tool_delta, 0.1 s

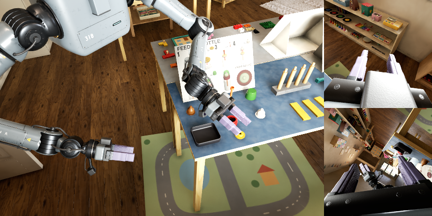R -182 675 429, 95 32 1, -23 65 72, 86. L 212 574 449, 64 32 -70, -74 2 -67, 46. Base. Camera 1592, -7 72 70, 100 9 0

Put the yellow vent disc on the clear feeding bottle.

R474524540500477463500 L481471501476497502500 B500500500
